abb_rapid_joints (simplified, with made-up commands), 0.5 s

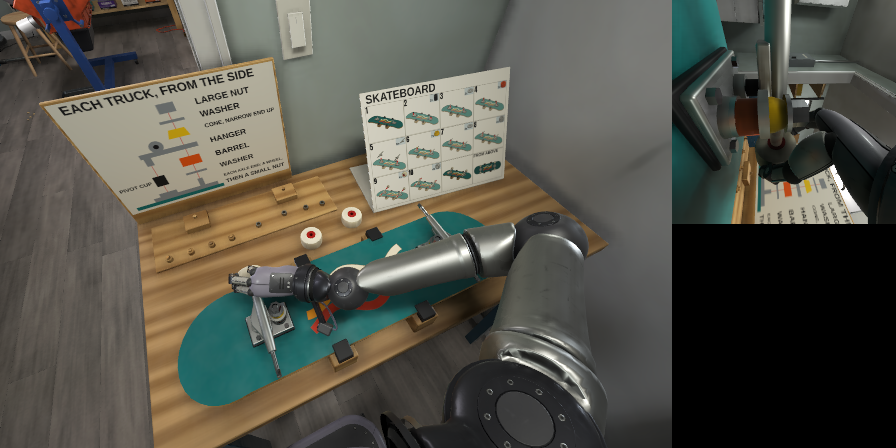R joints 72 63 72 129 -49 22 -103, 439 -3 107, 72 31 -62, 5 86 50, 48, tips 11 8 105, 20 68 105, 5 69 105, -8 36 47. Torso joints 789. Base. Head -25 52. Camera 119 -34 635, 56 -26 -79, -42 -91 0
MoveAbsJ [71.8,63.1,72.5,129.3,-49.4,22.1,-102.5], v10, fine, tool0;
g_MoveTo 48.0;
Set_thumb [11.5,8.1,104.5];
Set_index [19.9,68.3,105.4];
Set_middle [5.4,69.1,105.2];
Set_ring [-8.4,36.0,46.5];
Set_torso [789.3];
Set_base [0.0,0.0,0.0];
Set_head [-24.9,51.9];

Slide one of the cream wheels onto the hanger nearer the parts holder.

MoveAbsJ [71.2,62.8,73.7,128.3,-52.1,19.3,-100.2], v10, fine, tool0;
g_MoveTo 33.0;
Set_thumb [13.9,19.9,103.5];
Set_index [19.5,63.0,105.0];
Set_middle [5.4,63.3,104.5];
Set_ring [-8.3,36.0,46.5];
Set_base [-0.2,0.0,0.0];
